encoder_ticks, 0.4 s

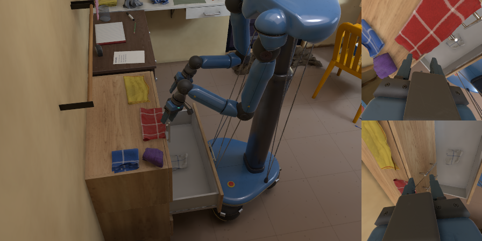R joints -16 -21 126 -8 -76 105, 405 -153 859, 51 1 -86, -86 -1 -51, 40. L joints -21 0 115 -9 -93 -38, 487 95 888, 40 1 -92, -77 -54 -34, 49. Torso joints 691. Base. Camera 643 1333 2124, -13 -70 -71, -98 17 1
1866,1807,3487,1958,1189,3248,40,1807,2047,3356,1947,992,1614,49,691,0,0,2048

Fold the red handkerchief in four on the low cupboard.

1970,1797,3514,2015,1111,3146,40,1793,2123,3294,1960,921,1801,49,691,0,0,2048
